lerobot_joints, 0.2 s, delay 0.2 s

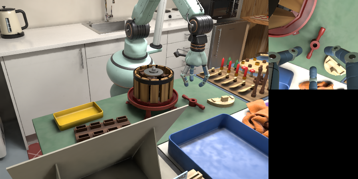R joints 6 23 93 1 54 -91, 500 -53 121, 0 -1 -100, 10 100 -1, 54, tips 0 -35 147, 30 18 147, -30 17 147. Torso joints 243. Base. Camera 1138 -778 576, -74 48 -47, 54 84 -1
{"j1.pos": 5.8, "j2.pos": 23.0, "j3.pos": 93.4, "j4.pos": 0.8, "j5.pos": 54.2, "j6.pos": -90.7, "grip.pos": 38, "thumb_x.pos": 0.0, "thumb_y.pos": -35.1, "thumb_z.pos": 146.7, "index_x.pos": 30.2, "index_y.pos": 17.7, "index_z.pos": 146.5, "middle_x.pos": -30.2, "middle_y.pos": 17.2, "middle_z.pos": 146.7, "t1.pos": 243.4, "forward.pos": 0.0, "left.pos": 0.0, "turn_left.pos": 0.0}

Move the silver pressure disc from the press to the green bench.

{"j1.pos": 13.7, "j2.pos": 13.8, "j3.pos": 91.1, "j4.pos": 2.4, "j5.pos": 66.2, "j6.pos": -83.0, "grip.pos": 38, "thumb_x.pos": 0.0, "thumb_y.pos": -35.4, "thumb_z.pos": 146.6, "index_x.pos": 30.5, "index_y.pos": 17.8, "index_z.pos": 146.6, "middle_x.pos": -31.0, "middle_y.pos": 17.9, "middle_z.pos": 146.7, "t1.pos": 243.3, "forward.pos": 0.0, "left.pos": 0.1, "turn_left.pos": 0.0}
